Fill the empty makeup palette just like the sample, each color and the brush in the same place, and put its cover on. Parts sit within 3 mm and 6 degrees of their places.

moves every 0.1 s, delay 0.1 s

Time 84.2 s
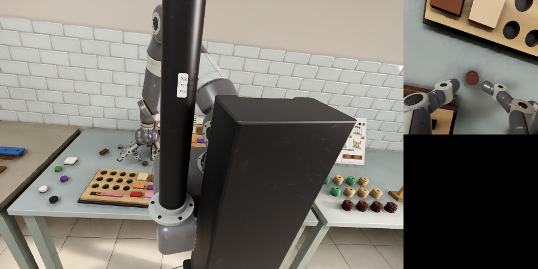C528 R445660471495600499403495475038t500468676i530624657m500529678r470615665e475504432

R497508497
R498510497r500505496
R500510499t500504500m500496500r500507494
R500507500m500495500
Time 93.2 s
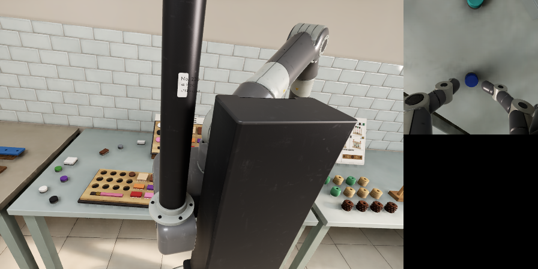C528 R609661462496600504430495571039t500468676i530625657m500530678r470625657e580505425

R499511501t500505500m500495500
R500508500t500506500m500494500
R500504500t500506500m500494500
R500502500t500506500m500494500
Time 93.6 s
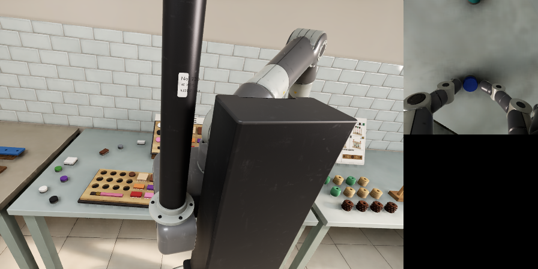C528 R609665463496600503430495571029t500473676i530625657m500525678r470625657e581508427

R500501500t500506500m500494500
Rt500501499m500498499
Rt500503499i500497502m500494498r500497503
Ri500493505r500494505
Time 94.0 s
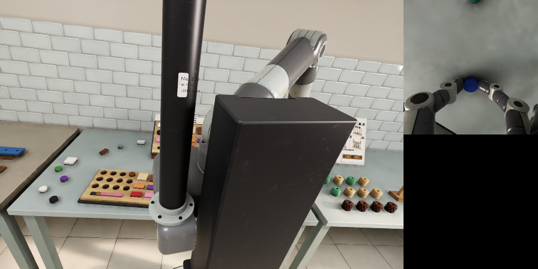C528 R609665463496600504430495571025t500475676i530624658m500523678r470624657e581508427

Rt500504499i500493506r500494505
R500499499i500495504r500495504
R499491499i500495504r500494504
R495482499i500494505r500494504
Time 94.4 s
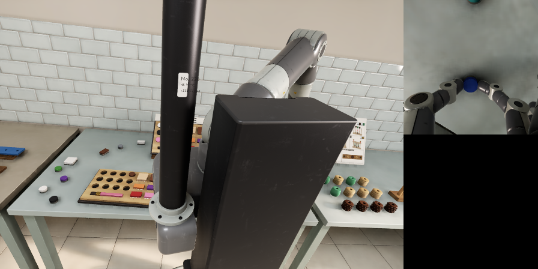C528 R609664462496600504430495571024t500475676i530616664m500522678r470617663e581507426

R477476498i500495504r500494504
R458475496
R445483494
R440492493
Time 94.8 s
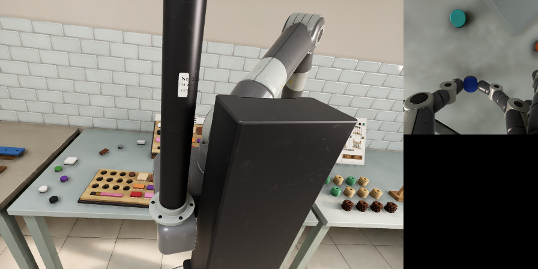C528 R593654461497600504430495571024t500475676i530611667m500522678r470612667e571495425

R438498493
R437500492
R436500492
R436500493
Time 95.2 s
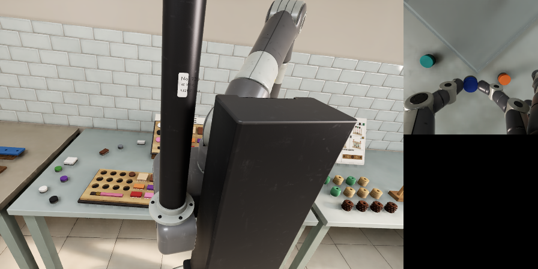C528 R565654458497600504430495571024t500475676i530611667m500522678r470611667e556490429

R437500493
R438500492
R438500492
R437500493
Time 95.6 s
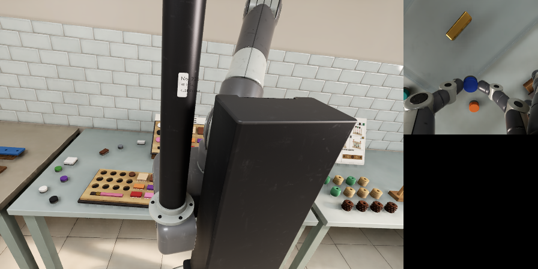C528 R537654455497600504430495571024t500475676i530611667m500522678r470611667e538488433

R437500493
R437500492
R437500492
R436500493
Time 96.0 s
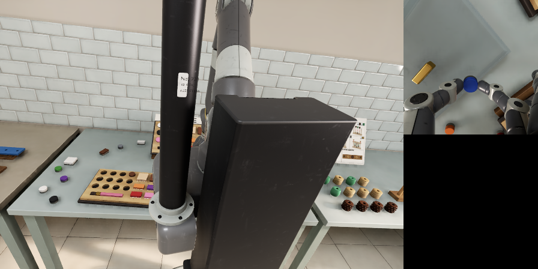C528 R509654452497600504430495571024t500475676i530611667m500522678r470611667e515487434

R438500493
R440500493
R440499493
R440499493
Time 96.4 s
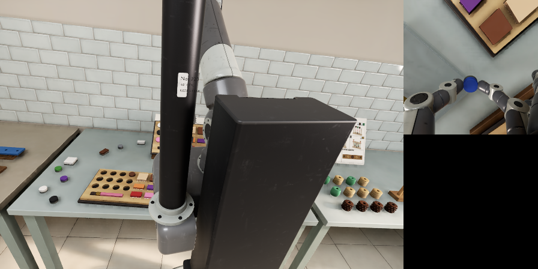C528 R482654449497600503430495571024t500475676i530611667m500522678r470611667e492488428

R439500493
R438500493
R437500493
R437500492
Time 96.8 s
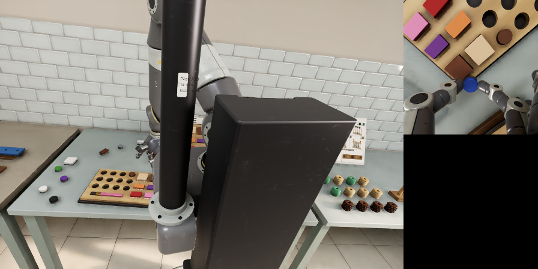C528 R455654446497600503430495571024t500475676i530611667m500522678r470611667e470491415

R439500492
R441501493
R452503495
R465504496
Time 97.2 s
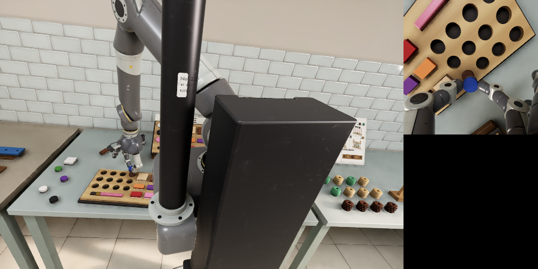C528 R430655443497600503430496571024t500475676i530611667m500522678r470611667e455497403

R480504498501500501500
R492505500
hold
hold
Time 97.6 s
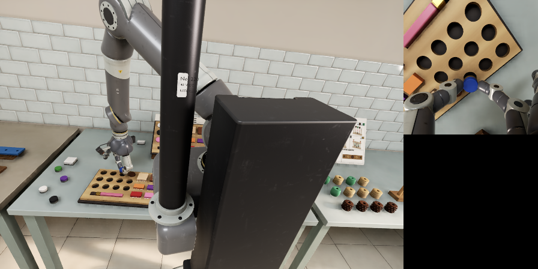C528 R424657443497600504430495571024t500475676i530611667m500522678r470611667e452500401

hold
hold
R500503499
R500507499
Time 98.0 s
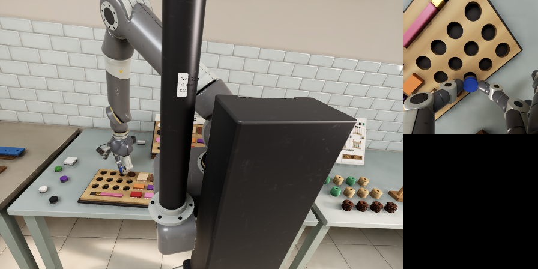C528 R424657443496600504430494571024t500475676i530611667m500522678r470611667e452500402

R500508500
R500506500
R500504500
R500502500
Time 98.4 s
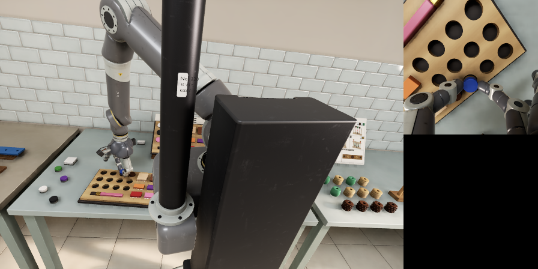C528 R424660443496600504430494571024t500475676i530611667m500522678r470611667e451502403

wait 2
R500501499
R500502499t500503499i500499500m500496499
Rt500501500i500499500m500499500
R500501500t500499500i500501500m500501500
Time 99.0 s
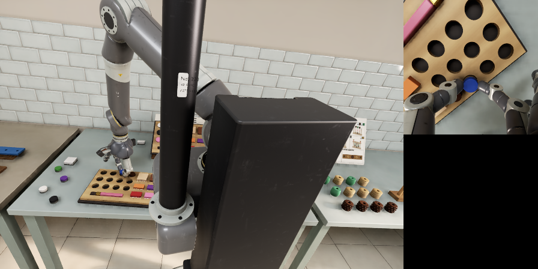C528 R424660443496600504430495571024t500476676i530610668m500523679r470611667e451503403

Rt500497500m500502499
Rt500495500m500503499
Rt500494501m500504500
Rt500493500i500505496m500504500r500506496
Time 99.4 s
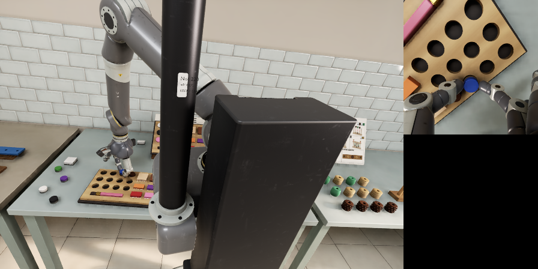C528 R424660443496600504430494571028t500474675i530612667m500526678r470611667e451503403

Rt500493501i500509493r500510493
Ri500509492m500501500r500510492
Rt500495501i500509493r500507494
Ri500505496r500504496
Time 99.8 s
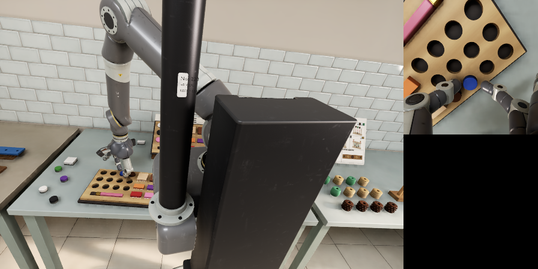C528 R424660443496600504430494571036t500470675i530618663m500529678r470621660e451503403

Ri500505496r500503498
Rt500496501i500504496
hold
Ri500503497
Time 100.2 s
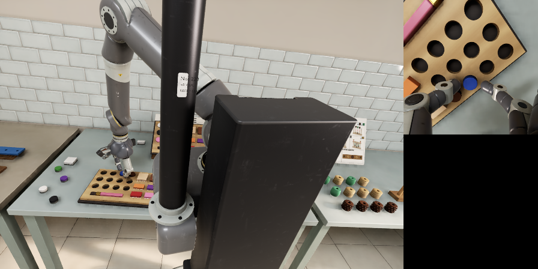C528 R424660443496600504430494571037t500469676i530622660m500529678r470625657e451503403

R501500499t500495501i500505496m500501500
R502493499
R506484500500501500500i500503497
R522479503500504500500t500501500e514480496
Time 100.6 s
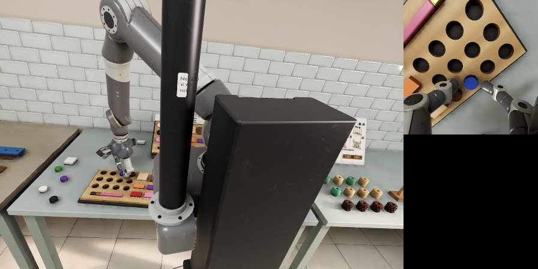C528 R425658443496600504430495571041t500465676i530625657m500529678r470624657e452500402

R541479505500506500500t500503500e522476503
R554486507500507500500
R559493507499508500500
R560498506499509499500
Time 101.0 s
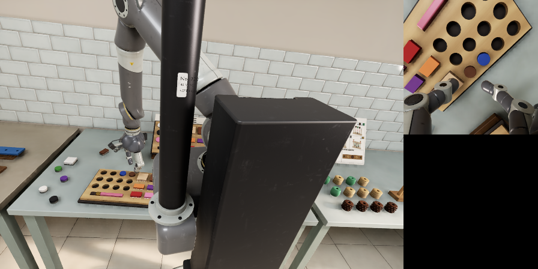C528 R443651445496600505437494577039t500467676i530625657m500530678r470624657e465490407

R560500505500509499500
R560500504500508500500
R561500504499508500500
R559500503499508500500
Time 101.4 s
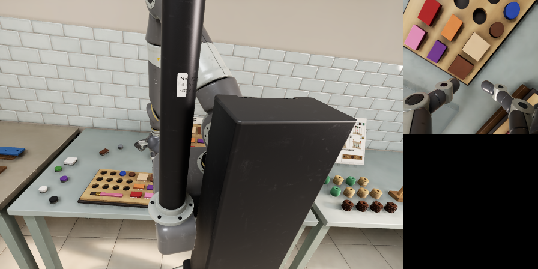C528 R470650446497600505447494585039t500467676i530625657m500530678r470624657e483486419

R556500502500508499500
R554500501500508499500
R555500500500508500500
R556500499500508500500
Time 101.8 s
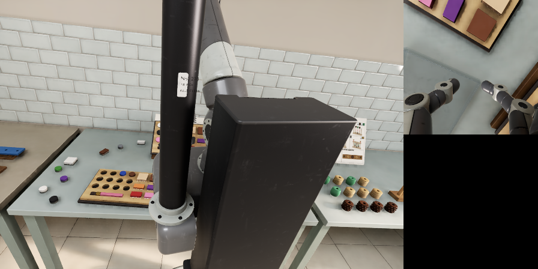C528 R494650447498600505458495591039t500467676i530625657m500530678r470624657e504484428

R556500498500508500500
R556500497499508500500
R558500496499508500500
R560500495500509499500
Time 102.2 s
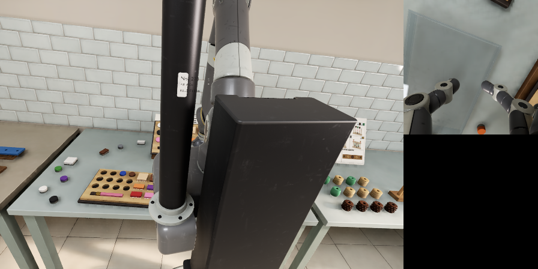C528 R519650446498600505469495595039t500467676i530625657m500530678r470624657e527483430

R560500493500509499500
R559500492500509500500
R560500492500508500500
R561500491500508499500
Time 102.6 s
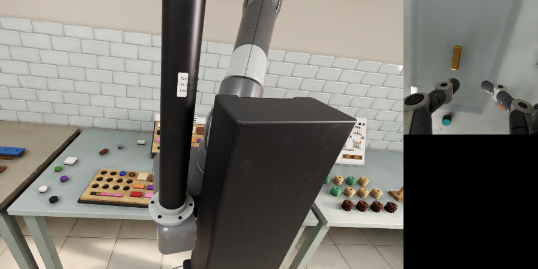C528 R546650443499600505482495598039t500467676i530625657m500530678r470624657e549483425

R560500491500509499500
R557503490500509500500
R556508490500508500500
R547513492500507499500
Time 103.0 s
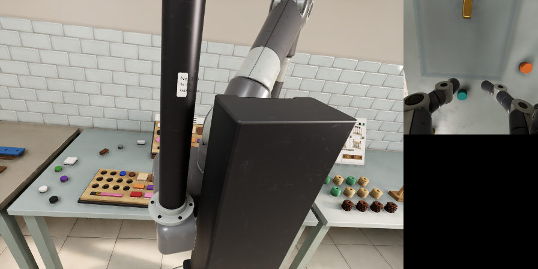C528 R572651438499600505495495600039t500467676i530625657m500530678r470624657e566486418

R531518494500505499500
R515518497
R505512499
R501506501
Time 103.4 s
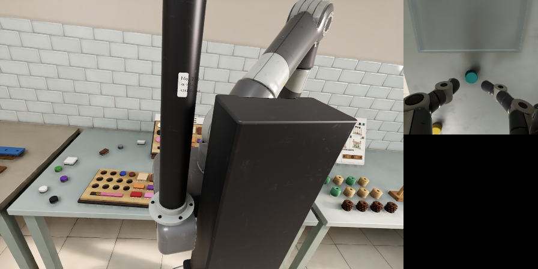C528 R584658436500600505501495600039t500467676i530625657m500530678r470624657e575492418

hold
hold
hold
R498505501
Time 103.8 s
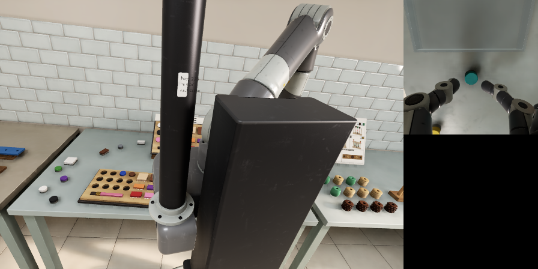C528 R584659436500600505500495600039t500467676i530625657m500530678r470624657e575493419

R497509502
R498511502
R499511501t500505500m500495500
R499508500t500506500
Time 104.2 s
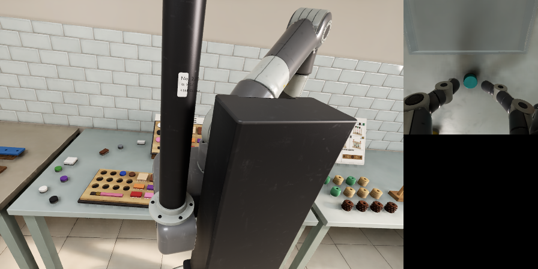C528 R583663437500600505500495600038t500468676i530625657m500529678r470624657e577497421

R500504500t500506500m500495500
R500502500t500506500m500495500
Rt500506500m500495500
Rt500503500m500494500
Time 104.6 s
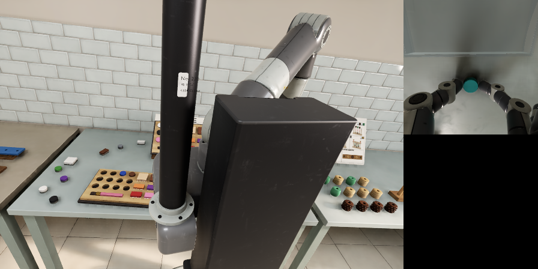C528 R583665437500600505500495600026t500474676i530625657m500524678r470624657e577498422

Rt500503498i500498502m500495498
R500501500t500503498i500493506r500496503
Ri500493506r500495504
R500499500i500493506r500493505
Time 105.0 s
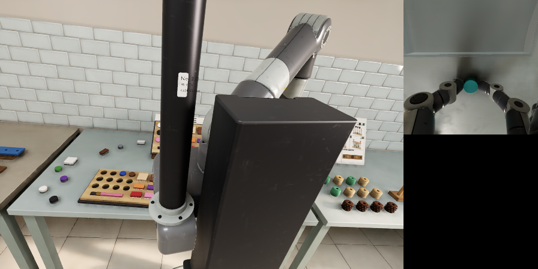C528 R583665437500600505500495600024t500475676i530620661m500523678r470621660e577498422

R500491500i500494505r500492506
R497482500
R484472502i500498501r500495504
R469467505
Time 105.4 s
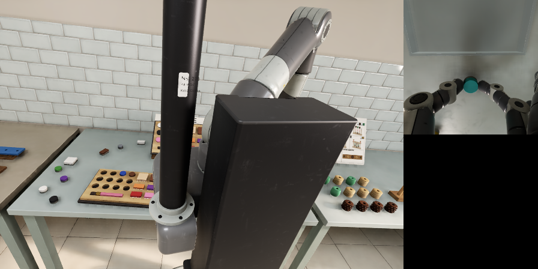C528 R580658437500600505500495600024t500475676i530614666m500523678r470613666e572491419

R455474508
R445486509i500497502r500498501
R441495509
R441498509
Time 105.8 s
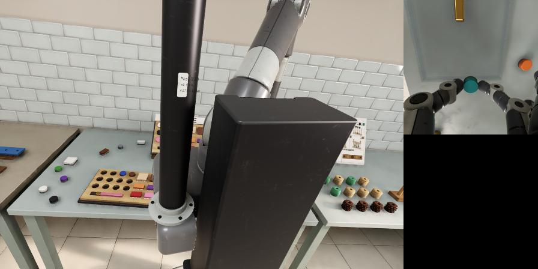C528 R558650441501600505501495600024t500475676i530612667m500523678r470610668e553483423

R440500508
R440500508500500501500
R440500507
R441500506
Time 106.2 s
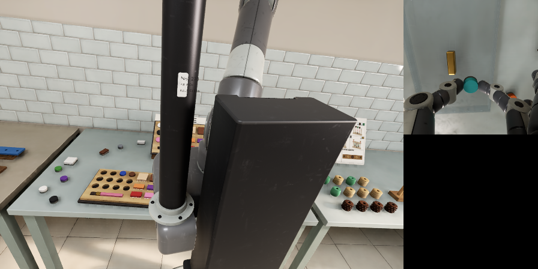C528 R532650445500600505501495600024t500475676i530611667m500523678r470610668e532483429

R443500504
R446500504
R449500503
R450500503
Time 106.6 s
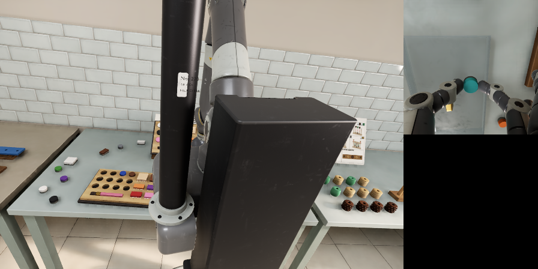C528 R508650447500600505501495600024t500475676i530611667m500523678r470610668e510483429

R449500502
R447500501
R445499500e452504479
R443499500e456505477
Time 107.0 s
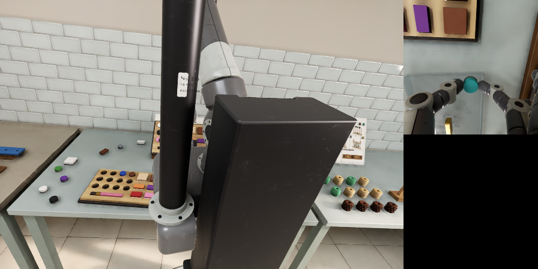C528 R484650447500600505501495600024t500475676i530611667m500523678r470610668e487485422

R441500499e456507475
R440500497e456509472
R440500496e459510470
R440500496
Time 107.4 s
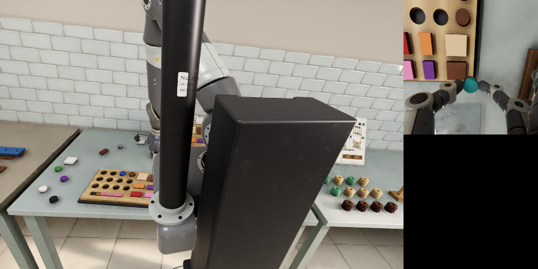C528 R458650447500600505501495600024t500475676i530611667m500523678r470610668e468489410

R440500496
R441500495
R441501494
R443503494
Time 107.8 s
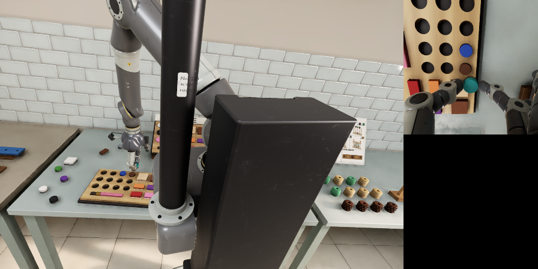C528 R432650445500600505501495600024t500475676i530611667m500523678r470610668e453496397

R448506495
R461510495
R475513497
R488511499
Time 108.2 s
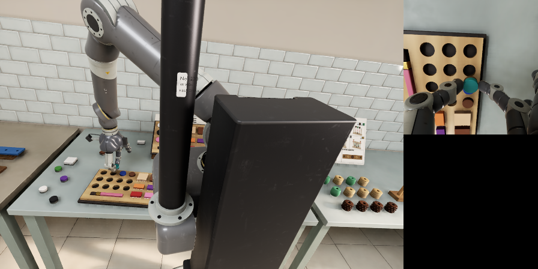C528 R414655443501600505501495600024t500475676i530611667m500523678r470610668e444505392

R497506500
R501502500
hold
hold
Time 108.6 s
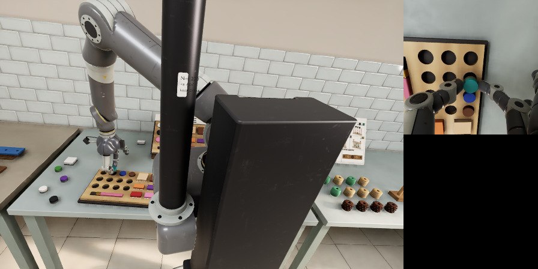C528 R413656443500600505501495600024t500475676i530611667m500523678r470610668e444506392

R500500501
R499503500
R499506500
R499508500
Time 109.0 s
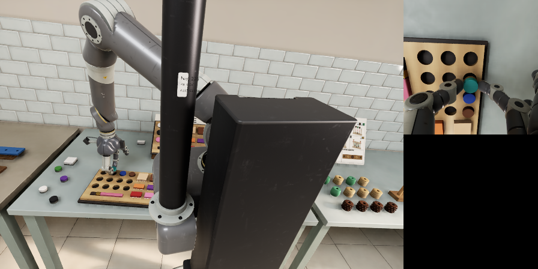C528 R413658443500600505501495600024t500475676i530611667m500523678r470610668e443507393

R500507500
R500505500
hold
hold
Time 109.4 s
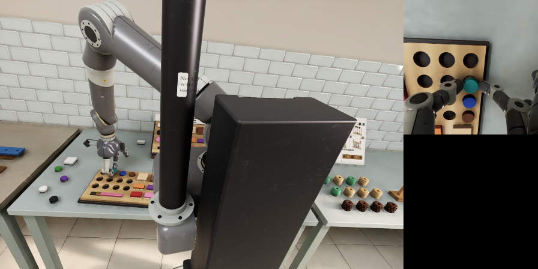C528 R413660443500600505501495600024t500475676i530611667m500523678r470610668e443509393

hold
R500500499
R500501499t500502500m500496499
Rt500501500m500499500
R500500499t500499500m500501500
Rt500497500m500502500
Rt500496500m500503500
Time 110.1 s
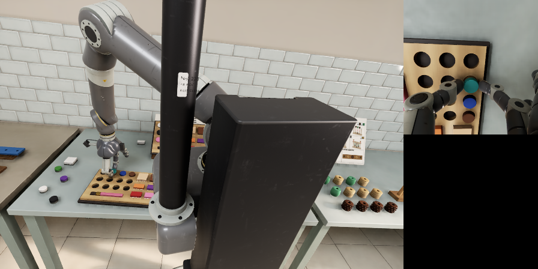C528 R413660442500600505501495600026t500475676i530611667m500525678r470610668e443509393

Rt500495500m500503500
Ri500502499m500503500r500502499
Ri500507495r500508495
Ri500510493r500510492
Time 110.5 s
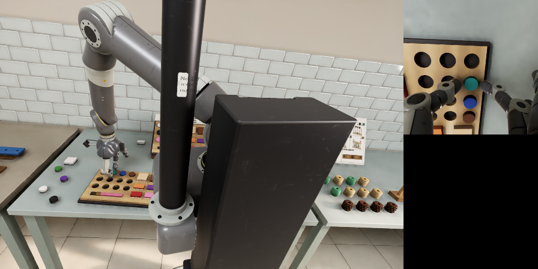C528 R412660442500600505501495600034t500471676i530613667m500528678r470612667e443509393

Rt500499500i500509493r500509493
Ri500507494r500506494
Rr500504496
Rr500502498
